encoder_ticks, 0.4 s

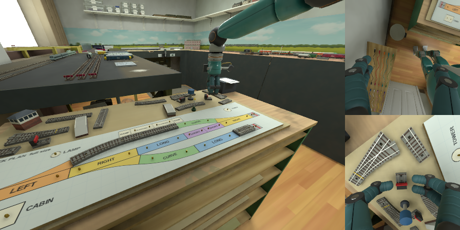R joints 67 78 -75 54 104 -73 -146, 473 -595 43, -3 1 -100, -70 71 3, 35, tips 0 -26 130, 12 25 130, -12 25 131. L joints 99 116 -60 127 123 -102 124, 272 377 342, 0 0 -100, -9 -100 0, 126, tips 0 75 145, 12 -74 147, -12 -74 147. Torso joints 472. Base. Head -43 30. Camera 174 -62 252, 64 -59 -49, -68 -73 0
2812,2938,1196,2663,3227,1216,392,35,0,-26,130,12,25,130,-12,25,131,3174,3367,1367,3492,3443,887,3461,126,0,75,145,12,-74,147,-12,-74,147,472,0,0,2048,1558,2385

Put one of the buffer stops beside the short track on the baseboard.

2814,2928,1196,2655,3223,1217,394,35,0,-27,129,12,25,130,-12,25,130,3174,3366,1367,3491,3443,887,3461,126,0,75,145,12,-74,147,-12,-74,147,472,0,0,2048,1560,2384
